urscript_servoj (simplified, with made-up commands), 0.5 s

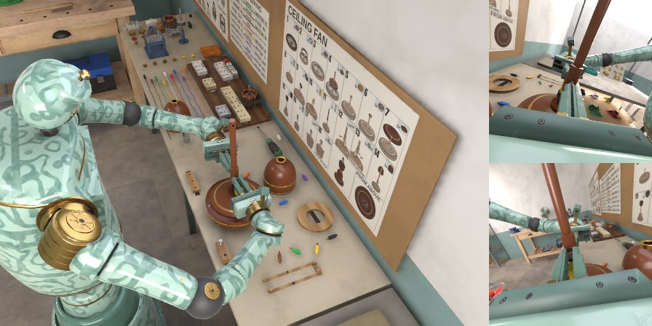R joints 60 31 -70 73 -39 65 -121, 524 -18 165, -5 100 2, 100 5 -1, 10. L joints 52 33 -57 75 -51 68 -109, 523 50 159, -1 -100 0, -99 1 13, 2. Torso joints 313. Base. Camera 212 -854 1103, 27 67 -70, 93 -38 -1
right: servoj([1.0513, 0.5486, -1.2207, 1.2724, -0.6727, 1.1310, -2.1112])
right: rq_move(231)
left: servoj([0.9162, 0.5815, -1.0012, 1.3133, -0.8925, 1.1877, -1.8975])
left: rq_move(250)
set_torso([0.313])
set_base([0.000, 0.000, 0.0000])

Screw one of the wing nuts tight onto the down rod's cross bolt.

right: servoj([1.0546, 0.5474, -1.2250, 1.2689, -0.6768, 1.1352, -2.1092])
right: rq_move(255)
left: servoj([0.8492, 0.5351, -0.8638, 1.3071, -1.0436, 1.2426, -2.9106])
left: rq_move(253)
set_base([0.000, 0.000, 0.0001])
